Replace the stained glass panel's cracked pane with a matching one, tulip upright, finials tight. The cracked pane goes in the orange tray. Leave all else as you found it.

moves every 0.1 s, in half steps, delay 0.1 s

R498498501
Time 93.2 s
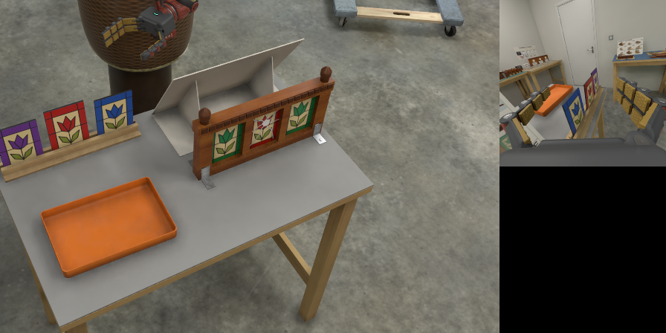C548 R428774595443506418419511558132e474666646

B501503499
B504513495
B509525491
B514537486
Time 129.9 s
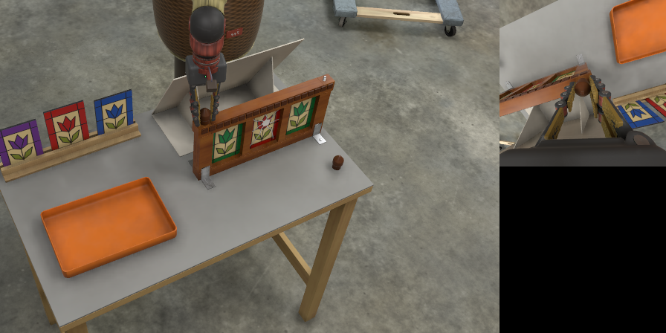C548 R485776538500600501410501457029e488652629

R499496503496376502500
R501496502496374502500
R501496502496372502500
R502496504497372503500
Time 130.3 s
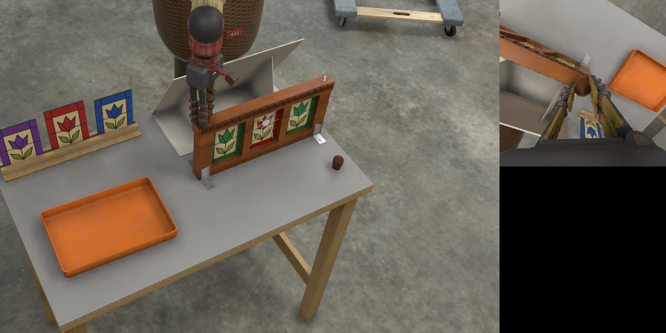C548 R484776538501600501466501406029e487652628

R502496504496374502500
R502496505496374502500
R502496505496374502500
R501496506496374502500
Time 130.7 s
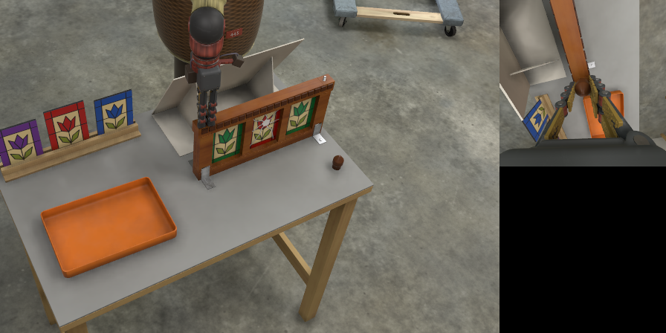C548 R484776537499600500562500421029e488652628

R501496508497374499500
R501496508500374500500
R500496509500374500500
R500496509498374501500
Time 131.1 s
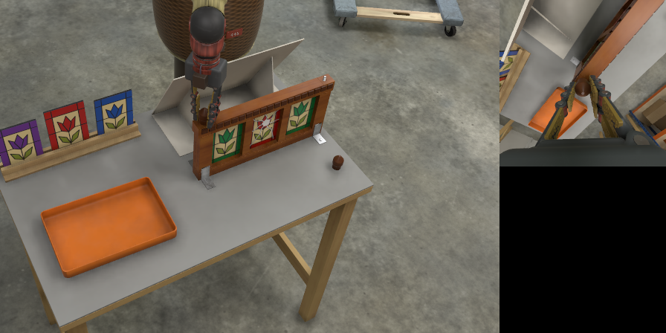C548 R485776537500600500599500488029e488652629

R500496509499374503500
R498496510499374503500
R498496510499374503500
R497496508497374503500
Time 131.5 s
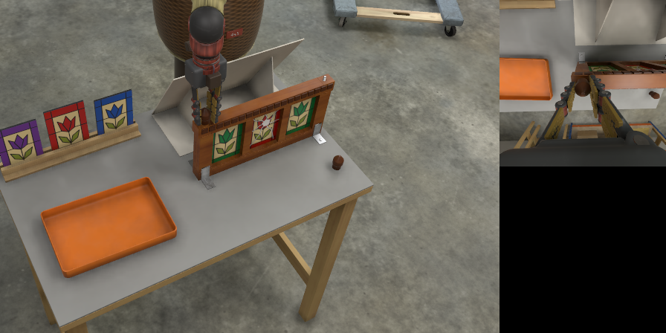C548 R485776537502600500572499570029e487651629

R497496508497374503500
R495496509497372503500
R494496507495372504500
R494496507495374504500
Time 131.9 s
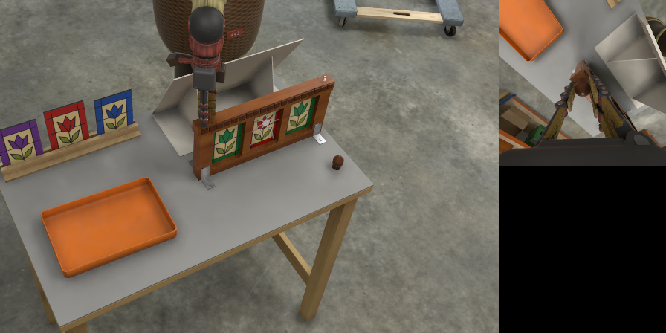C548 R485776538501600501490499599029e487651628

R495496504495374504500
R495496504496374502500
R495496504496374502500
R495496504496382502513
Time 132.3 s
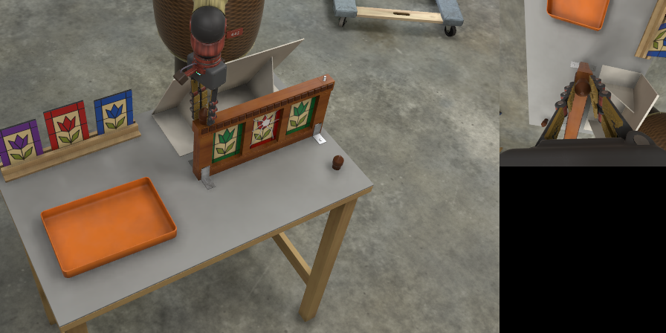C548 R485776538500600501416500554029e488651628

R496496502498424501500
R496496502498470501500
hold
hold
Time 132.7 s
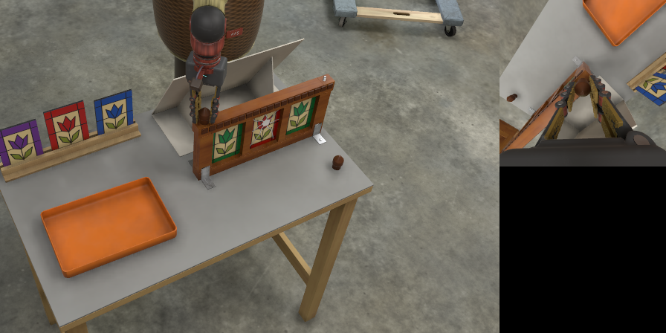C548 R484776538500600500403500523034e488651628

hold
hold
R504496505500500500500
R504496505500508500500
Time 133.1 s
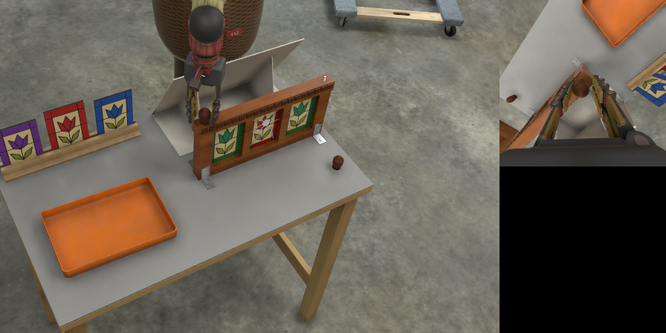C548 R484776538500600500403500524042e488651628

R502496504501550497500
R499496503501594497500
R499496503502620499500
R502496504502626499500
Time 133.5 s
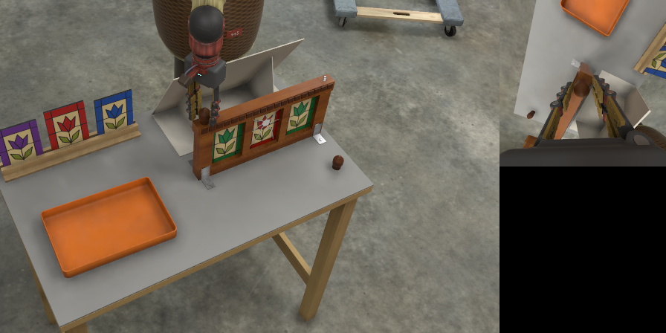C548 R484776538500600500429500571042e488651628

R502496504502626499500
R502496504502626499500
R500496504502626499500
R500496504502626499500
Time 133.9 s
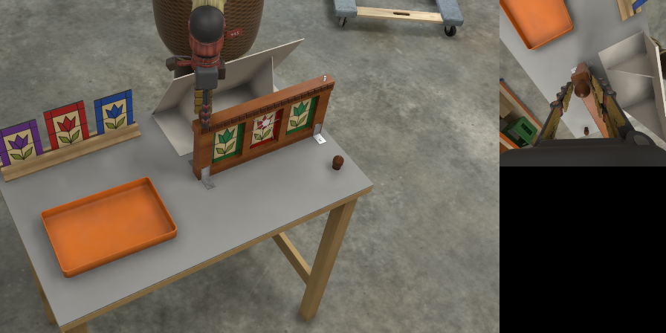C548 R485776538500600500511500599042e488651628

R499496503502626499500
R502496504502626499500
R502496504502624499500
R502496504500624500500
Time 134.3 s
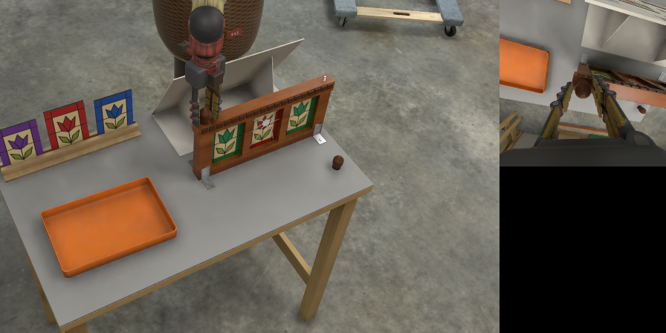C548 R484776538500600500584500554042e488651628

R502496504500626500500
R502496504501626497500
R501494502501626497500
R499496503501626497500
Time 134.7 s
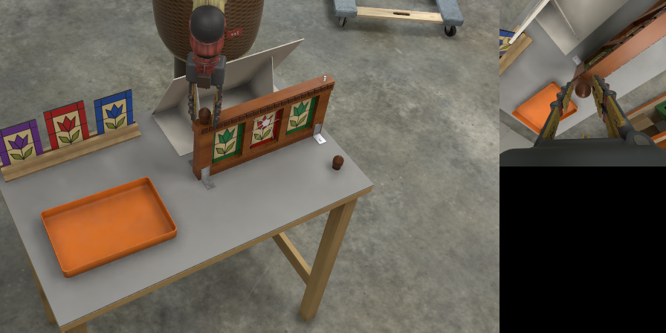C548 R485776538500600500595500468042e488651628

R499496503502626499500
R500496504502626499500
R502496504502626499500
R502496504501626497460
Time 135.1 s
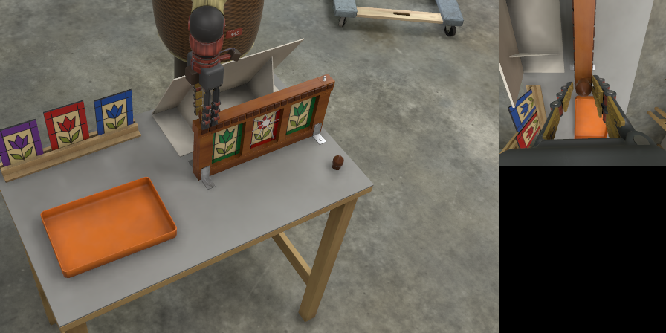C548 R484776538500600500534500406042e488651628

R502496504501624497460
R502496504502616499460
R502496504500576500500
R502496504500524500500
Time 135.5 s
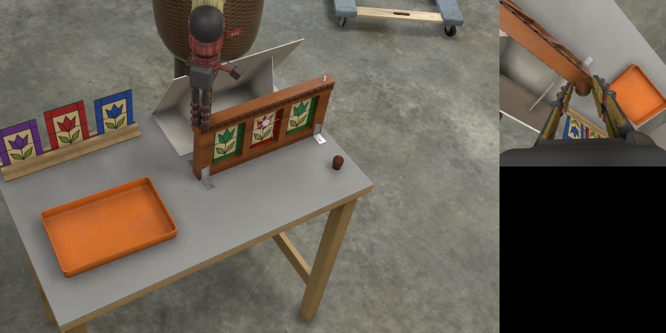C548 R484776538500600500460500408038e488650628

R502496504498456501462
R502496504498404501500
R502496504498378501500
R500496504498374501500
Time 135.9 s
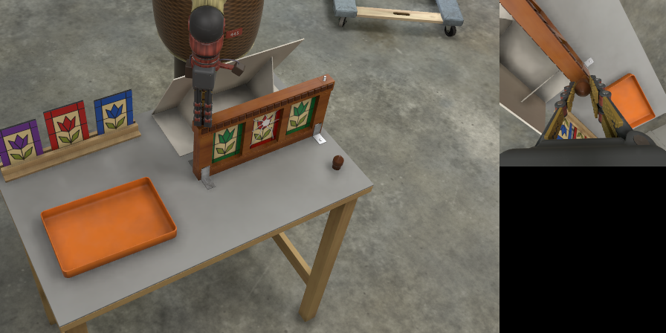C548 R484776538501600500523500403029e488650628

R501496506496374502500
R501496506496374502500
R501496506498374501500
R501496508498374501500
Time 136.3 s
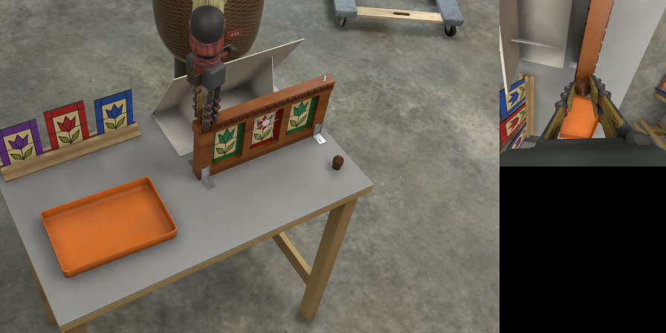C548 R485776537500600500585500447029e488650628

R500496509498374501500
R500496509498372501500
R500496509499372503500
R497496508499374503500
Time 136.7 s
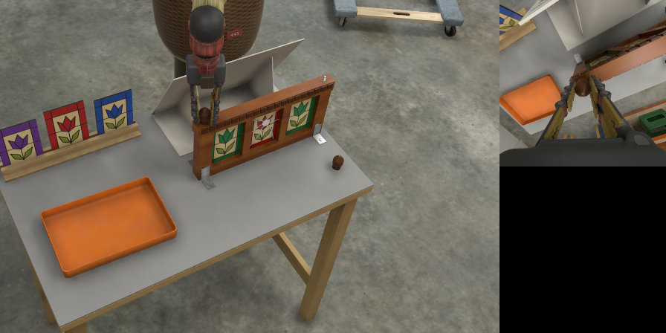C548 R485776537501600500594499533029e488650628

R497496508499374503500
R497496508497374503500
R497496508497374503500
R496496506495374504500
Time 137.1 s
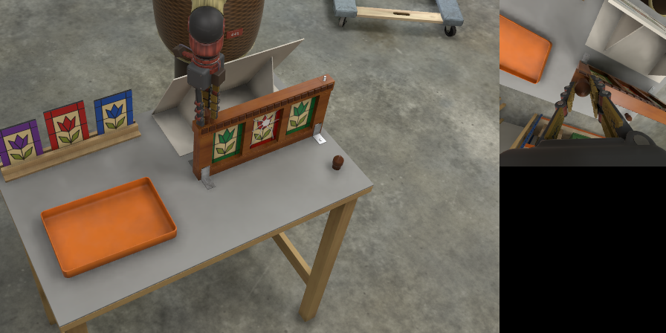C548 R485775538501600501523499597029e487650628

R496496506495374504500
R496496506495374502500
R496496506496374502500
R495498504496374502500
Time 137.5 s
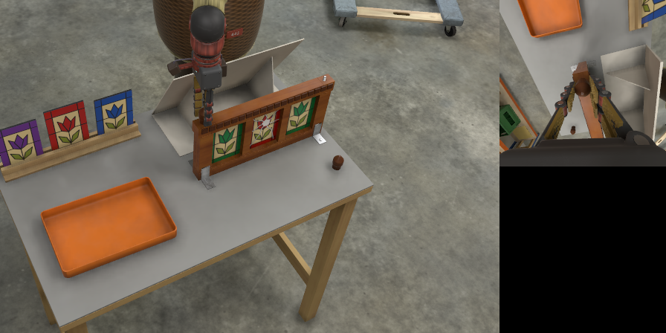C548 R485775538501600501439500579029e488650628

R495498504496374502500
R497498503496382502500
R497498503498424501500
R497498503498468501500
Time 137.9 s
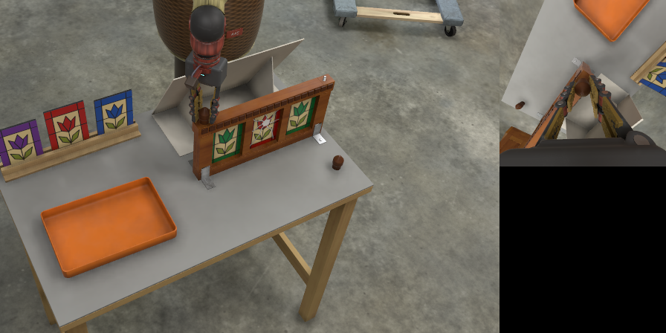C548 R485775538501600500403500526029e488650628

hold
hold
R497498503500502500513
hold
hold
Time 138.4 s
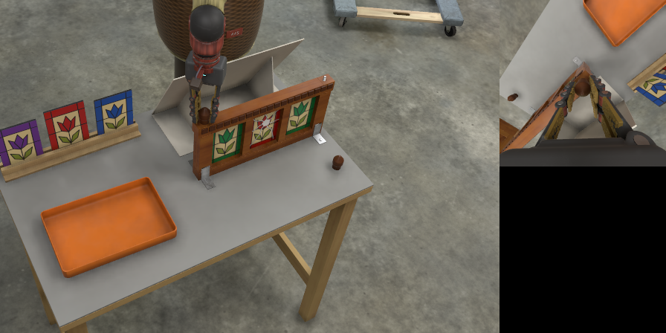C548 R485775538501600500403501523029e488650628

hold
hold
hold
R503494503500508500500
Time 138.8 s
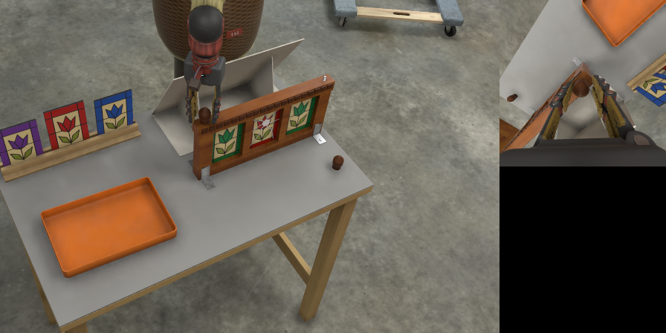C548 R484776538501600500403501523042e487650628

R503494503500550500500
R501496502500594500500
R499496503502620499500
R499496503502626499500
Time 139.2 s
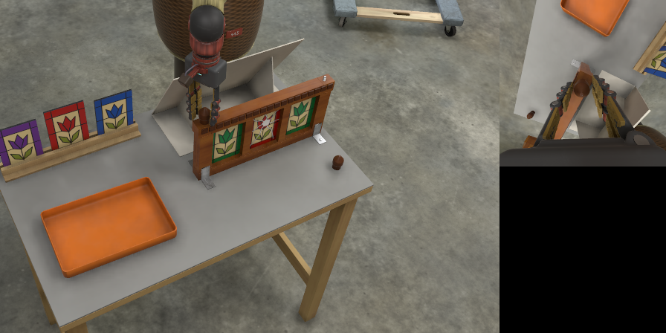C548 R484775538500600500429500571042e488650628

R502496504502626499500
R502498504502626499500
R502496504502626499500
R500496504502626499500
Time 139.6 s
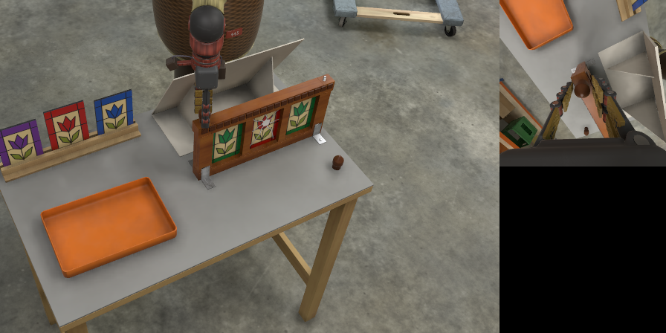C548 R484775538500600500511500599042e488650628

R500496504502626499500
R502496504501626497500
R502496504501624497500
R502496504502624499500
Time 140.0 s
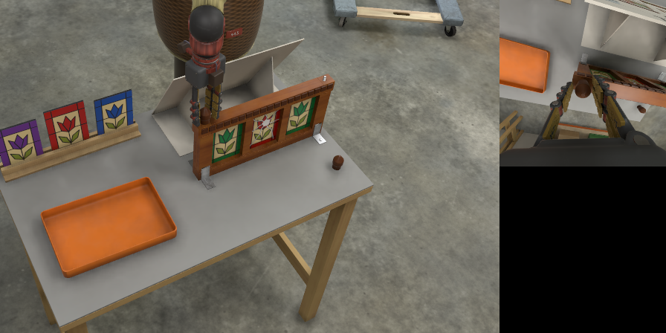C548 R485775538501600500584499554042e488650628

R499496503502626499500
R501496502502626499500
R500498504502626499500
R502496504502626499500
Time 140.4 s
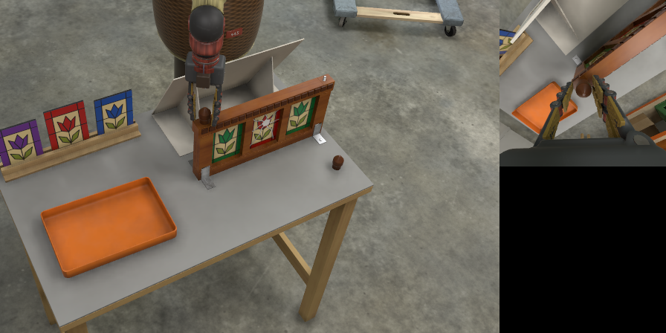C548 R484775538500600500595500468042e488650627

R502496504502626499500
R502496504501626497500
R502496504501626497500
R499496503502626499460
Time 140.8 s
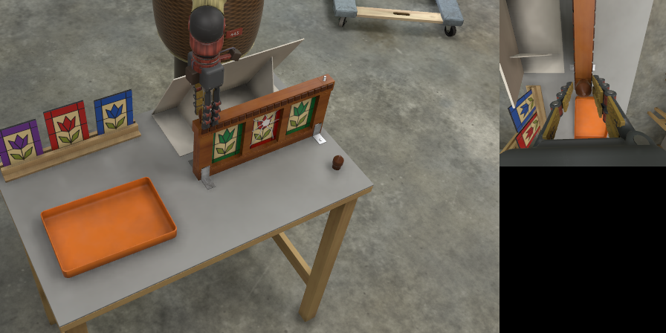C548 R484775538501600500524500403042e488650627

R501496502502624499460
R502496504500616500460
R502494504500576500500
R502494504500524500500
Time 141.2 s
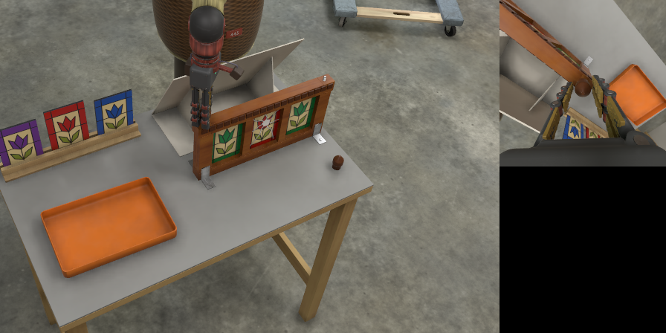C548 R484775538500600500460500408038e488649627

R502496504500456500462
R502496504498404501500
R502496504498378501500
R500496504498374501500
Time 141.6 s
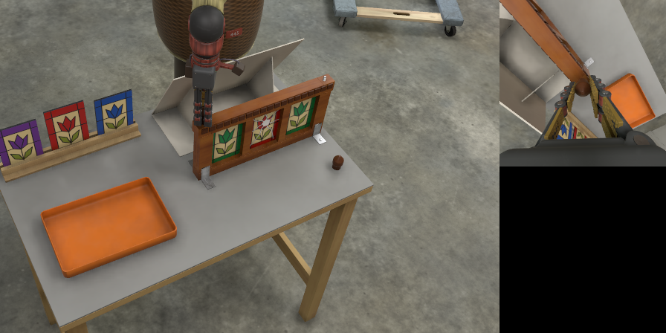C548 R484775538500600500512500401029e488650627

R501496506498374501500
R501496506496374502500
R501496506496374502500
R501496506498374501500
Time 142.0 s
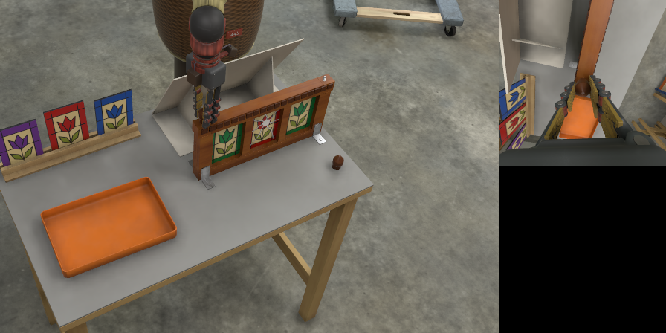C548 R485775537500600500585500447029e488649628

R500496509500374500500
R500496509498374501500
R500496509499374503500
R499496507499374503500
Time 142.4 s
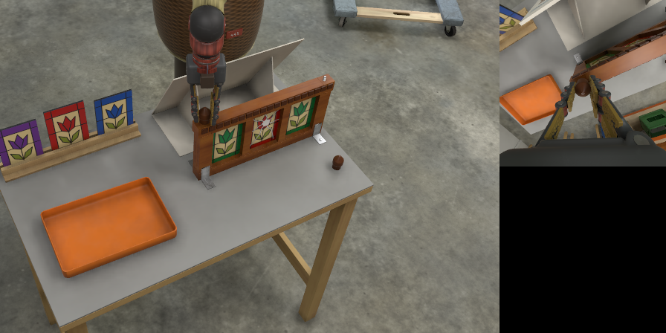C548 R485775537501600499594499533029e488649628

R497496508499374503500
R497496508497374503500
R497496508497374503500
R497496508497374503500
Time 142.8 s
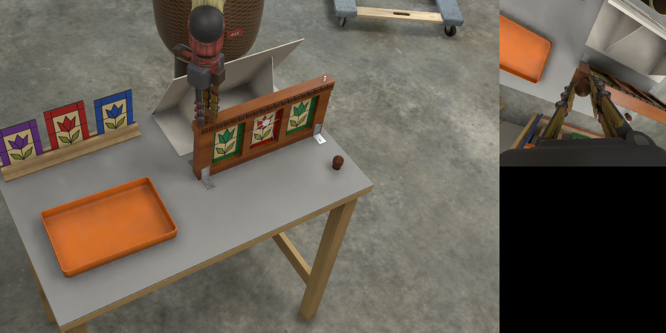C548 R485775538501600501534499594029e487649627

R496496506497374503500
R496496506495374504500
R496496506495374502500
R495496504496374502500
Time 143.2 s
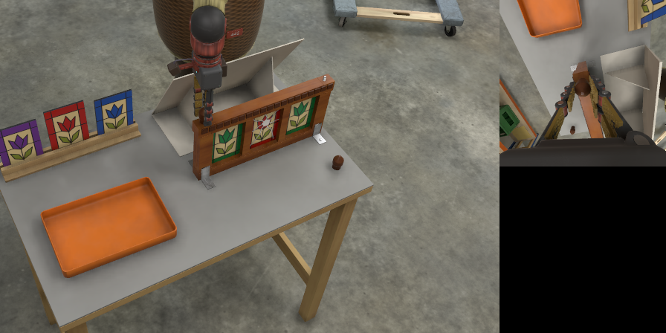C548 R485775538500600501439499579029e488649627

R495496504496374500500
R497496503496382500500
R497496503498424501500
R497496503500470500500
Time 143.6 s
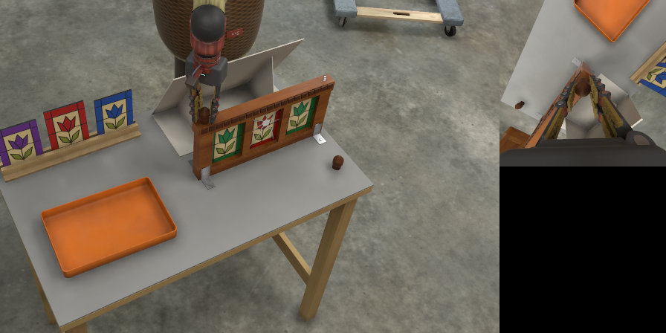C548 R485775538500600500403500525029e488649628

hold
hold
R497496503500500500513
hold
hold
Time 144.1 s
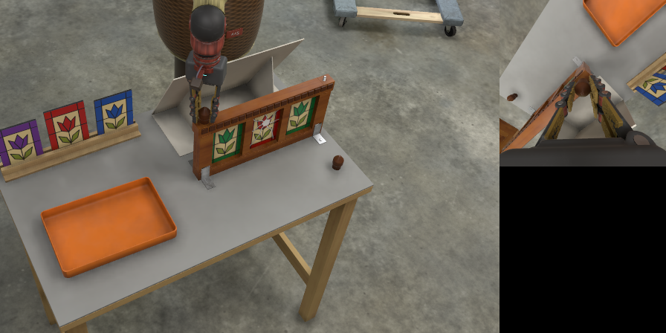C548 R485775538500600501403500522030e488649627

hold
hold
hold
R503496503498510501500
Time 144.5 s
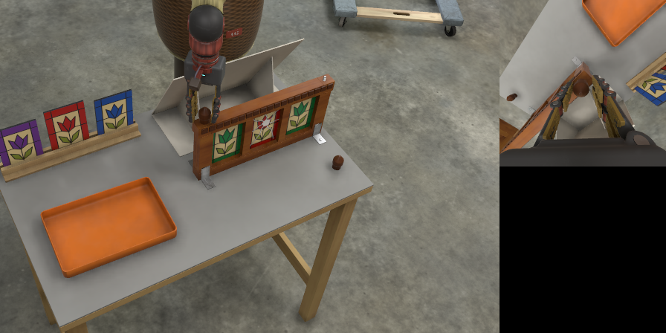C548 R484775538500600501403500523042e488649627

R502496504500550500500
R502496504500596500500
R499496503501620497500
R501496502501626497500
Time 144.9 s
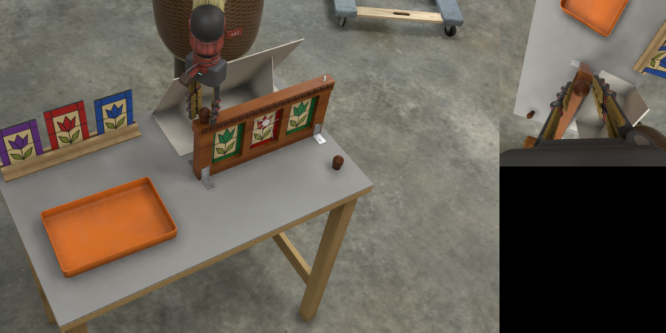C548 R485775538500600500429500571042e488649628

R499496503502626499500
R502498504502626499500
R502498504502626499500
R502496504502626499500
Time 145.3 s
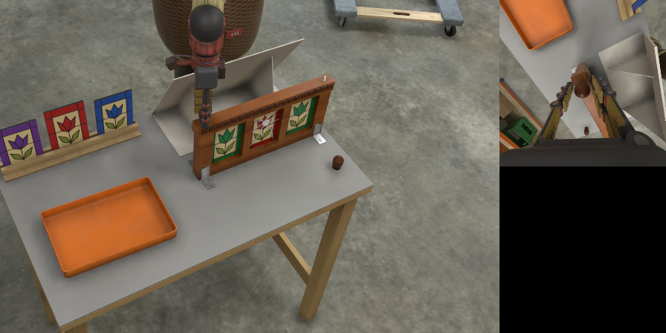C548 R484775538500600500511500599042e488649627

R502496504502624499500
R500496504502624499500
R500496504502626499500
R499496503501626497500
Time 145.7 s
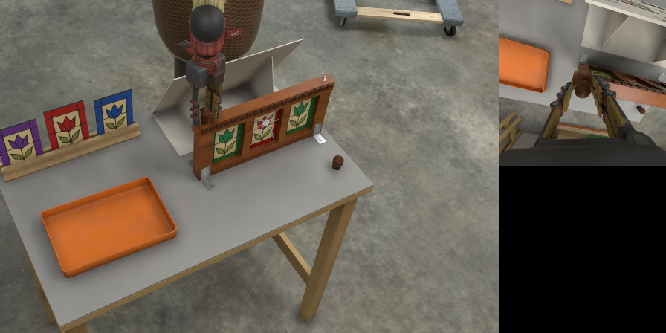C548 R484775538500600500584500554042e488649627

R502496504501626497500
R502496504502626499500
R502496504502626499500
R502496504502626499500
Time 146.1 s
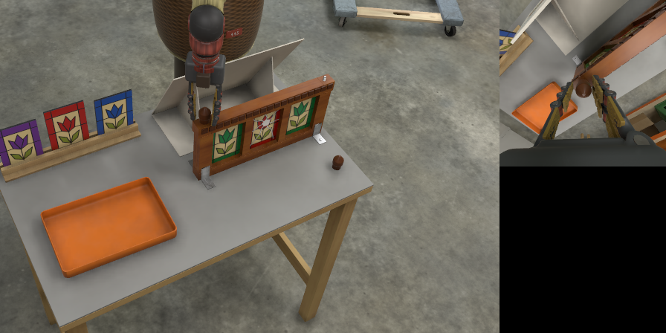C548 R485775538500600500595500468042e488649627

R500496504502626499500
R499496503502626499500
R502496504502624499500
R502496504499624498460
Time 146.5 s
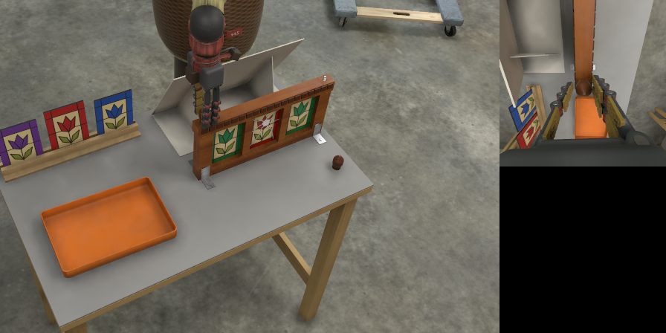C548 R484775538500600501535501406042e488649627

R502496504499626498460
R500496504502618499460
R501494502502576499500
R501496502500522500500
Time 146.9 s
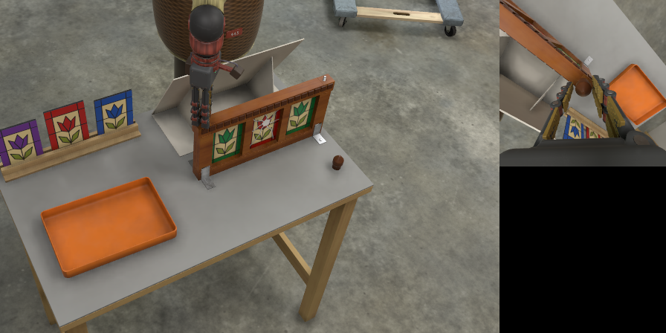C548 R484775538500600500460501408041e488649627

R501496502498456501500
R502496504498406501464
R502496504498380501500
R502496505498374501500
